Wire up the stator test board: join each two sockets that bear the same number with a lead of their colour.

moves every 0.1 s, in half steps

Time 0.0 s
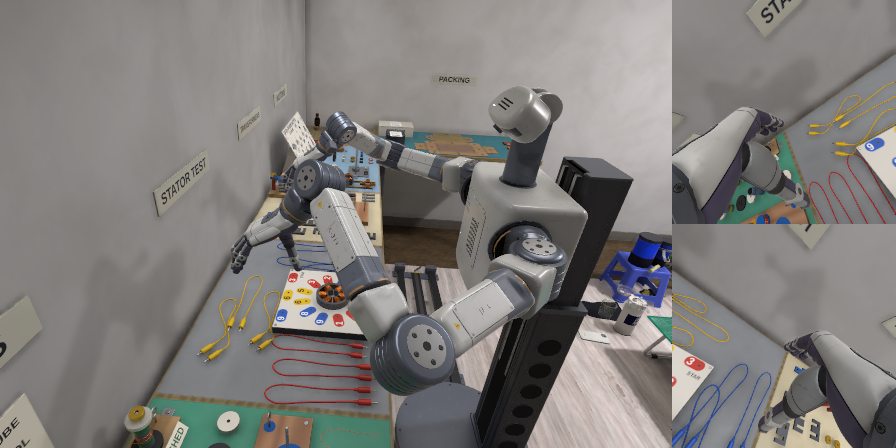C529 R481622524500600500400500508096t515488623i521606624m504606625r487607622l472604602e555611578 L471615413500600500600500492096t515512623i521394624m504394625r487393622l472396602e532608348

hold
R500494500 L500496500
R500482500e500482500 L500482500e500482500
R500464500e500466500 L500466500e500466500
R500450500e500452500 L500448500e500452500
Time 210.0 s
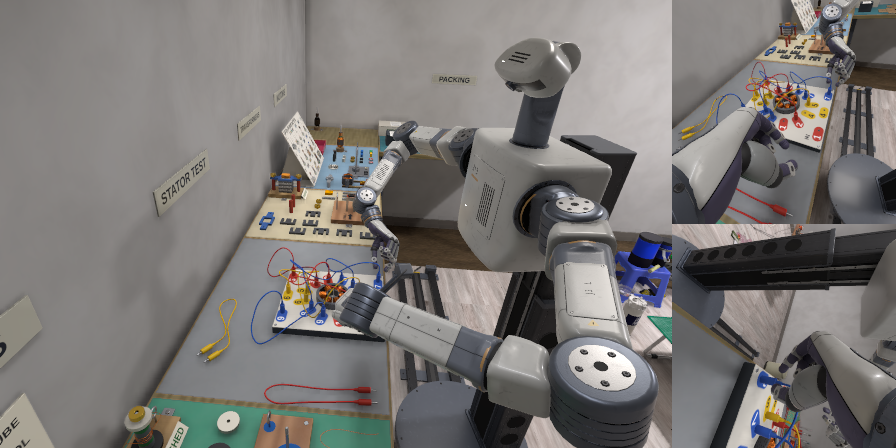C529 R542669494474571434593499462008t515530624i516564625m507544571r490541564l479540557e571598590 L525648409541587529558500418009t516470624i515436625m507457574r490459566l479461560e577591320

R511428522528530480500m500500502r500500502l500500502
R509426514535538474500m500500502
R506424509539542473500m500500502
R504424507539542473500m500500502
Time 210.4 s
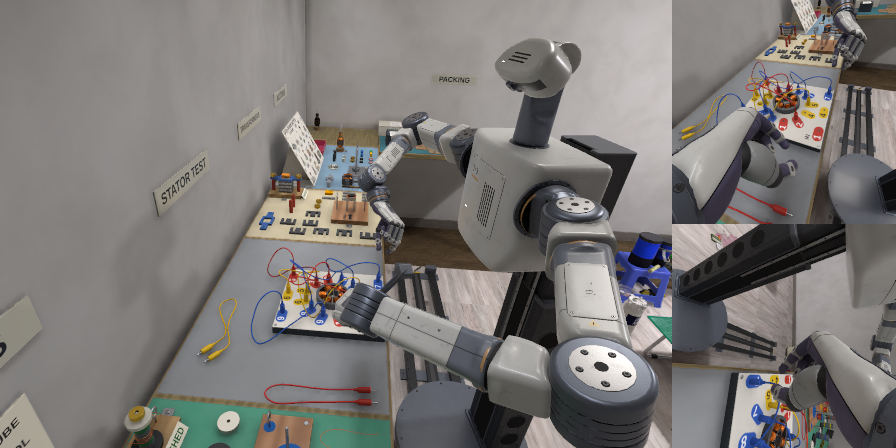C529 R543657497473586456582497443008t515530624i516564625m507543573r490541566l478539559e578590593 L525648409541587529558500418009t516470624i515436625m507457574r490459566l479461560e577591320

R504426507539542473500
R503434505535538474500
R501456504523526483500
hold
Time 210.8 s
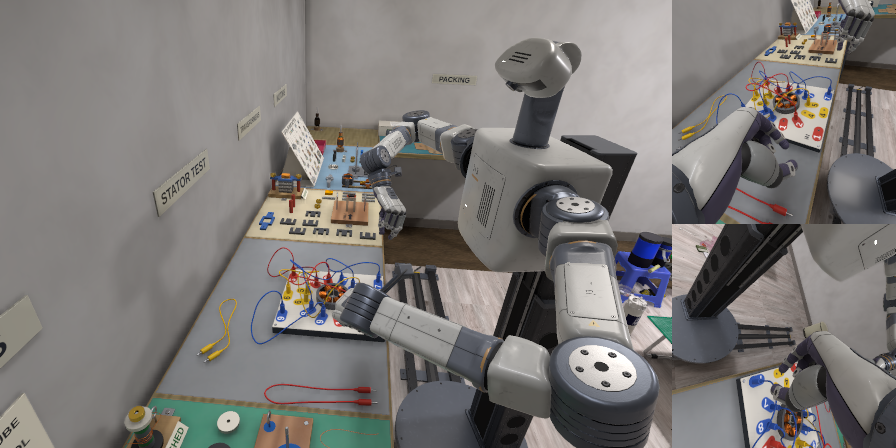C529 R544644500480597484565501424008t515530624i516564625m507543574r490541566l478539559e576587593 L525648409541587529558500418009t516470624i515436625m507457574r490459566l479461560e577591320

hold
hold
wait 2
R502500498
hold
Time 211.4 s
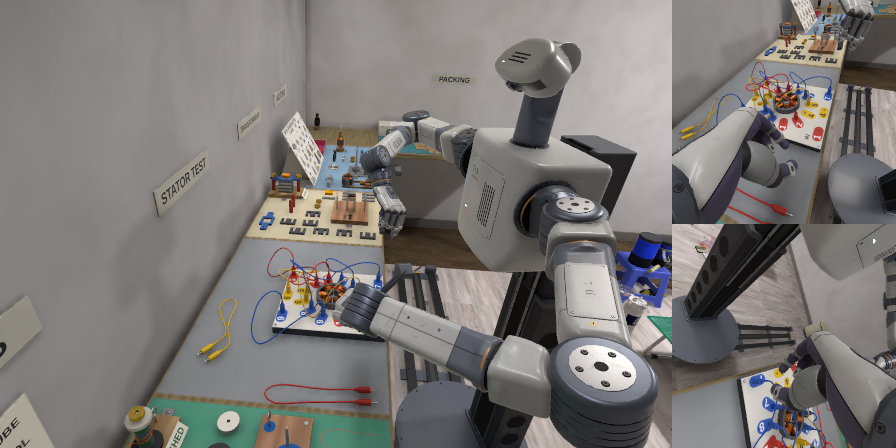C529 R544644500480597484565500424008t515530624i516564625m507543574r490541566l478539559e576587593 L525648409541587529558500418009t516470624i515436625m507457574r490459566l479461560e577591320

hold
hold
B500503498
B502511492
R500500498 B504524482
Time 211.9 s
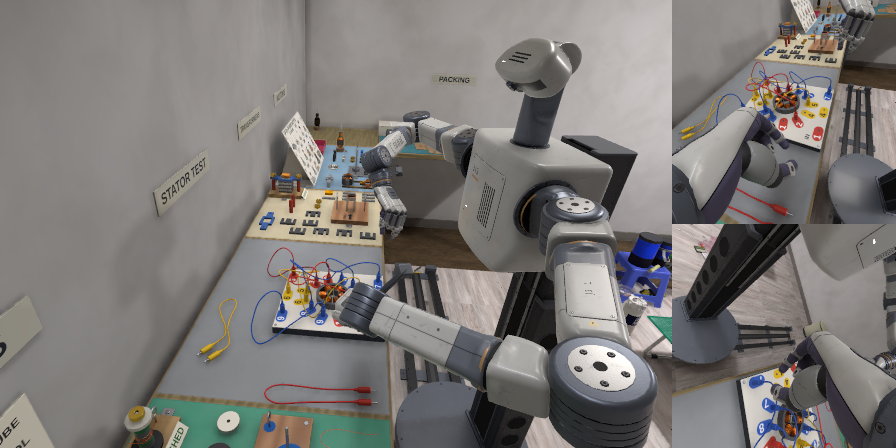C529 R545644499480597483564500423008t515530624i516564625m507543574r490541566l478539559e577587591 L525648409541587528557500418009t516470624i515436625m507457574r490459566l479461560e576591319

B506537472
B507548464
B507557458
B506563454
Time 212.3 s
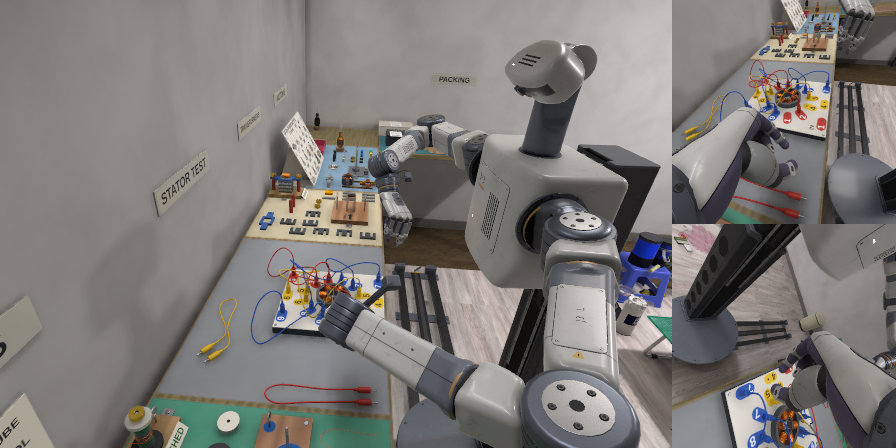C529 R547644487478597485557500418008t515530624i516564625m507543574r490541566l478539559e589587577 L519648399544587524549500413009t516470624i515436625m507457574r490459566l479461560e561591306

B505566451
B502566451
B499563452
B498557456
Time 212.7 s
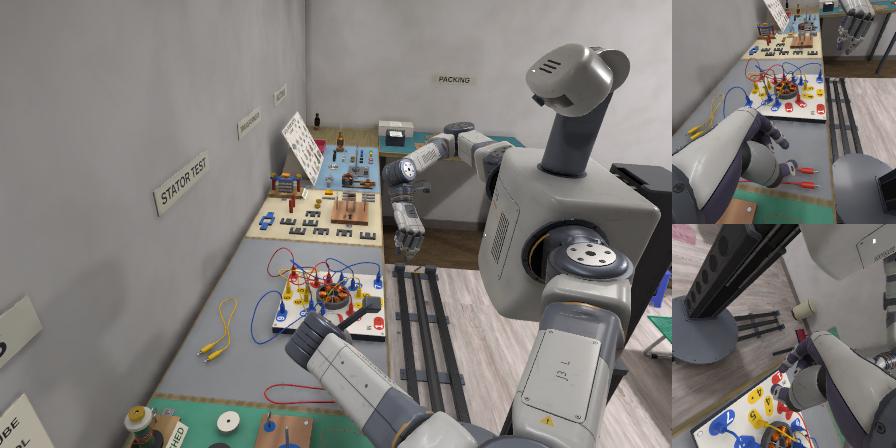C529 R553644469477597489545500411008t515530624i516564625m507543574r490541566l478539559e606587553 L513648386547587518536500407009t516470624i515436625m507457574r490459566l479461560e542591288

B497550461
B496539469
B496528478
B498516487
